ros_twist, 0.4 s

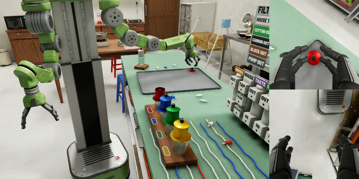R 357 -286 61, 0 0 -100, 0 100 0, 126, tips 18 -74 147, 18 74 147, -18 74 147, -18 -74 147. L 23 885 70, -21 45 -87, 91 41 0, 30, tips 19 23 147, 18 -23 147, -18 -23 147, -18 23 147. Base. Camera 1279 -163 579, -84 34 -42, 39 92 -4

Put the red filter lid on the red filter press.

right_twist: {linear: {x: 0.000, y: 0.000, z: 0.000}, angular: {x: 0.00, y: 0.00, z: 0.00}}
right_gripper: {position: 0.126}
right_thumb: {thumb_x: 0.000, thumb_y: 0.000, thumb_z: 0.000}
right_index: {index_x: 0.000, index_y: 0.000, index_z: 0.000}
right_middle: {middle_x: 0.000, middle_y: 0.000, middle_z: 0.000}
right_ring: {ring_x: 0.000, ring_y: 0.000, ring_z: 0.000}
left_twist: {linear: {x: 0.002, y: -0.002, z: -0.055}, angular: {x: 0.00, y: 0.00, z: 0.00}}
left_gripper: {position: 0.030}
left_thumb: {thumb_x: 0.000, thumb_y: 0.000, thumb_z: 0.000}
left_index: {index_x: 0.000, index_y: 0.000, index_z: 0.000}
left_middle: {middle_x: 0.000, middle_y: 0.000, middle_z: 0.000}
left_ring: {ring_x: 0.000, ring_y: 0.000, ring_z: 0.000}
cmd_vel: {linear: {x: 0.000, y: 0.000}, angular: {z: 0.000}}
